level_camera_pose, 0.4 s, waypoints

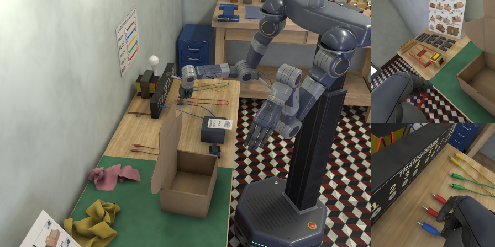R -41 1062 1722, -21 97 -15, 7 17 98, 32, tips 15 15 108, 16 80 109, 6 44 74, -10 40 66, -21 39 60. L 234 783 1043, -19 98 11, 50 0 86, 96, tips 15 12 123, 21 -106 124, 4 -106 125, -13 -107 122, -28 -104 102. Base. Camera 1089, -1 57 82, 100 1 0
R490766680479597485507517598032t500500500i500500500m500500500r500500500l500500500 L558696511481598511550500586096t500500500i500500500m500500500r500500500l500500500 B500500500

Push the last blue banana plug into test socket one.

R490771680479597485507517598032
